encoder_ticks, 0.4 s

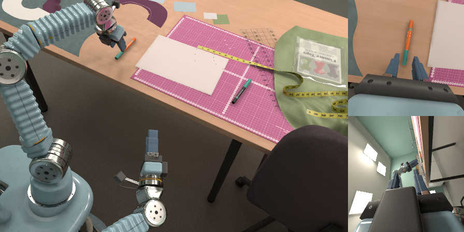R joints -27 56 29 79 72 56 -20, 351 360 834, -48 87 11, -18 3 -98, 40. L joints 26 -27 -39 91 147 -71 22, 30 662 817, 0 36 -93, 100 0 0, 36. Torso joints 238. Camera 585 -57 1608, -22 54 -81, 88 46 7
1739,2688,2382,2944,2872,2681,1822,40,2340,1739,1602,3086,3717,1242,2298,36,238

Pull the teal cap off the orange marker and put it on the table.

1739,2688,2382,2944,2872,2681,1822,40,2324,1747,1553,3138,3712,1313,2303,36,238
